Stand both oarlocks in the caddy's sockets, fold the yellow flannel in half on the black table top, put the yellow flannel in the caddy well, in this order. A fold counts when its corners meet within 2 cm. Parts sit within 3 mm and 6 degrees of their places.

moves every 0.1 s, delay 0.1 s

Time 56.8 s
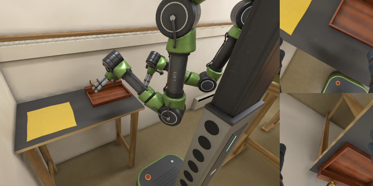C534 R518640495485598514466508406126t500425646i512574647m488574647e602609450 L453619438452585520556513582126t500575646i512426647m488425647e538609379

B518556565
B518561571
B519563574
B518561572
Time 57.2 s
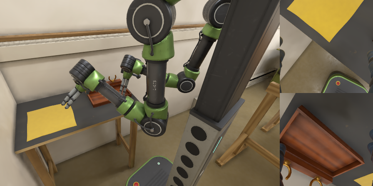C534 R476641472484598512484509402126t500425646i512574647m488574647e571609446 L422621404450586511540512591126t500575646i512426647m488425647e521609365

B517556567
B515549559
L503499501500500500500 B513540549
B510529535
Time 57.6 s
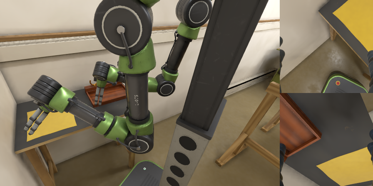C534 R442640443482598509502509400126t500425646i512574647m488574647e539609435 L402621367449586502523511597126t500575646i512426647m488425647e505609346

B506516519
hold
hold
hold
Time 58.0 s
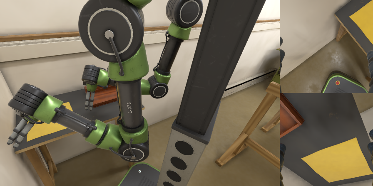C534 R434640435482598508507509401126t500425646i512574647m488574647e529609430 L398621357449586499518511598126t500575646i512426647m488425647e501609338

hold
hold
hold
hold
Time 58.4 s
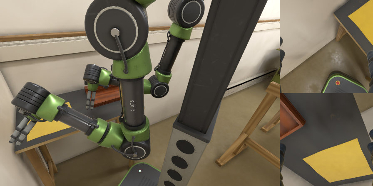C534 R435640436481598508507509401126t500425646i512574647m488574647e529609430 L398620357449586499518512598126t500575646i512426647m488425647e501609338

hold
L503498501
hold
hold
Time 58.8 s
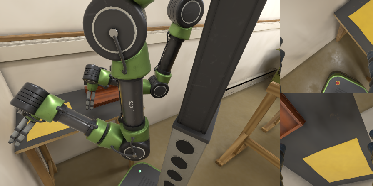C534 R435640435481598508507509401126t500425646i512574647m488574647e529609430 L398620357449586499518512598126t500575646i512426647m488425647e501609338

hold
R494501500500498499500t500504500i500496500m500496500 L497504510501497498500t500496500i500505500m500505500
R488502500500496499500t500512500i500488500m500488500 L494508522503493496500t500488500i500512500m500513500
R482504501501495498500 L488514535504490494500
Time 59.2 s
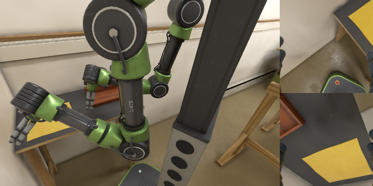C534 R434641435482598507508509401126t500427646i512571647m488571647e528609430 L398621359450586499516511598126t500573646i512429647m488429647e500609338

R480505501501494498500t500511499i500489499m500489499 L483519542505487493500t500490499i500510499m500510499
R476506501501493497500t500511499i500490499m500490499 L478522546506486492500t500490499i500510499m500510499
R472507500500491497500t500511500i500489500m500489500 L475524547507486491500t500489500i500511500m500511500
R469507500500490496500t500512500i500488500m500488500 L473525547507486490500t500488500i500512500m500512500
